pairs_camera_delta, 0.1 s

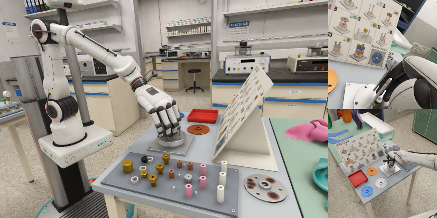R 22 80 729, 26 91 32, 64 9 -76, 21, tips 21 46 177, 30 89 178, 6 86 178, -18 88 173, -40 90 155. Base. Camera 373, -7 -94 -33

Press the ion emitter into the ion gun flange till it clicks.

position x=-1 y=-11 z=-4 rotation rx=+0.0 ry=-0.1 rz=+0.0 grip=+1 thumb thumb_x=+0 thumb_y=+0 thumb_z=+0 index index_x=+0 index_y=+0 index_z=+0 middle middle_x=+0 middle_y=+0 middle_z=+0 ring ring_x=+0 ring_y=+0 ring_z=+0 little little_x=+0 little_y=-1 little_z=+0
